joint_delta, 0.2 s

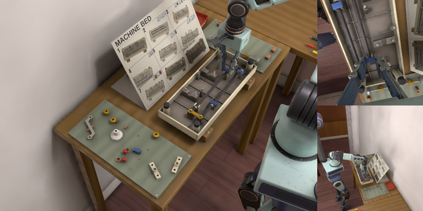R joints 100 54 70 121 -65 57 111, 310 -294 100, 0 0 -100, 97 -25 0, 24. Torso joints 442. Base. Camera 160 663 1093, 25 -56 -79, -92 -40 -1

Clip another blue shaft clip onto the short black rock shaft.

R501501499501499499499476 B500500500
